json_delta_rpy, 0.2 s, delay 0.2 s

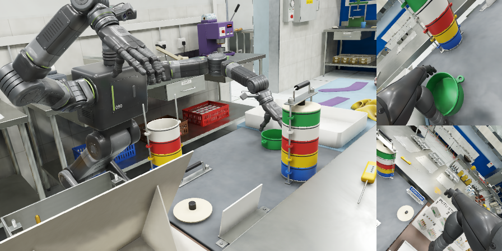R 551 -323 397, 0 0 -100, 100 0 0, 96, tips 15 -36 106, 21 130 107, 4 130 108, -13 130 105, -31 124 85. L 655 284 46, 0 0 -100, -95 30 0, 96, tips 15 26 115, 21 -119 115, 4 -121 116, -13 -120 113, -29 -117 92. Base. Camera 1108 -821 542, -59 73 -34, 79 61 -9

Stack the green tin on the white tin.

{"left": {"position": {"x": 0.2, "y": -0.9, "z": -0.5}, "thumb": {"thumb_x": 0.4, "thumb_y": -2.2, "thumb_z": 1.4}, "index": {"index_x": 0.0, "index_y": 2.0, "index_z": 1.5}, "middle": {"middle_x": 0.0, "middle_y": 2.5, "middle_z": 1.5}, "ring": {"ring_x": 0.0, "ring_y": 1.5, "ring_z": 1.0}, "little": {"little_x": 0.0, "little_y": 2.0, "little_z": 2.0}}}
